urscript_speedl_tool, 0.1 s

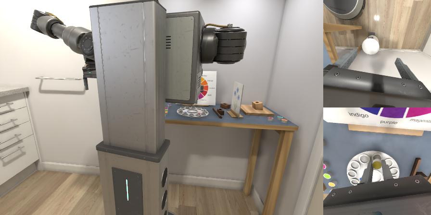R 228 295 1135, 0 100 -1, 98 0 17, 25. L -447 196 1096, 0 100 0, -95 0 32, 110. Base. Camera 1170, 0 28 96, 100 0 0

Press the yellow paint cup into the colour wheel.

speedl(in_tool([0.005, -0.004, 0.006, 0.00, 0.00, 0.00]), a=5) # right
rq_move(223) # right
speedl(in_tool([0.000, 0.000, 0.000, 0.00, 0.00, 0.00]), a=5) # left
rq_move(0) # left
set_base([0.000, 0.000, 0.00])
